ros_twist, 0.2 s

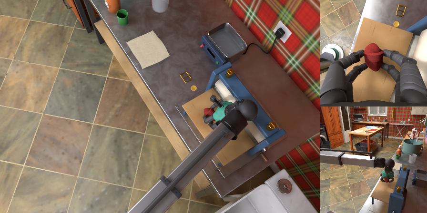R 331 -842 157, 35 13 -93, 34 -94 0, 38, tips 19 -27 146, 18 27 145, -18 24 145, -18 -22 145. Camera 127 -460 1279, 29 -18 -94, -53 -85 0

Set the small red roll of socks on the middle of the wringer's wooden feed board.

twist: {linear: {x: -0.113, y: -0.057, z: -0.031}, angular: {x: -0.11, y: 0.36, z: -0.91}}
gripper: {position: 0.023}
thumb: {thumb_x: 0.000, thumb_y: 0.000, thumb_z: 0.000}
index: {index_x: 0.000, index_y: 0.000, index_z: 0.000}
middle: {middle_x: 0.000, middle_y: 0.000, middle_z: 0.000}
ring: {ring_x: 0.000, ring_y: 0.000, ring_z: 0.000}
